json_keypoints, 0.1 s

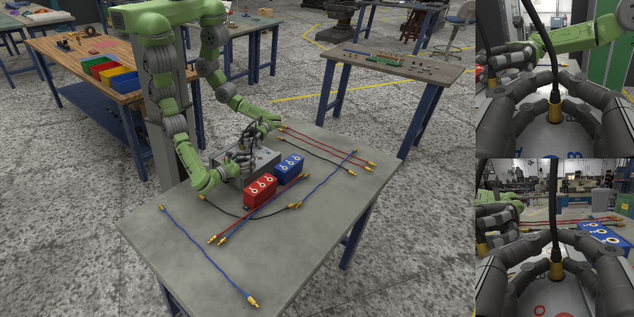R 455 -138 117, 35 94 -2, 94 -35 0, 3, tips 19 -9 146, 18 10 146, -18 14 145, -18 -12 145. L 366 -42 118, -19 -98 1, -98 19 -1, 2, tips 18 9 146, 18 -8 146, -18 -12 145, -18 14 145. Base. Camera 891 -1007 852, -40 69 -60, 87 49 -1
{"right": {"points": [413.4, -250.2, 118.9, 444.4, -133.7, 116.8, 465.5, -141.5, 116.8], "thumb": [18.6, -8.6, 145.7], "index": [18.4, 10.0, 146.4], "middle": [-18.4, 14.5, 145.5], "ring": [-18.4, -11.6, 144.9]}, "left": {"points": [389.3, 76.0, 117.1, 355.7, -39.7, 117.5, 377.1, -43.9, 117.8], "thumb": [18.5, 9.4, 146.4], "index": [18.4, -8.4, 145.9], "middle": [-18.4, -12.2, 145.2], "ring": [-18.4, 13.8, 145.4]}, "base": [0.0, 0.0, 0.000]}

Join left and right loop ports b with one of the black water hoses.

{"right": {"points": [413.7, -251.7, 121.2, 445.5, -135.6, 119.5, 464.3, -142.4, 119.3], "thumb": [18.5, 36.4, 108.3], "index": [18.4, -46.9, 87.4], "middle": [-18.4, -40.5, 93.5], "ring": [-18.4, 41.4, 92.2]}, "left": {"points": [389.6, 76.5, 119.1, 356.4, -39.3, 119.3, 376.0, -43.2, 119.5], "thumb": [18.5, -35.7, 108.0], "index": [18.4, 46.5, 87.9], "middle": [-18.4, 42.5, 91.5], "ring": [-18.4, -41.0, 92.6]}, "base": [0.2, 0.0, 0.000]}
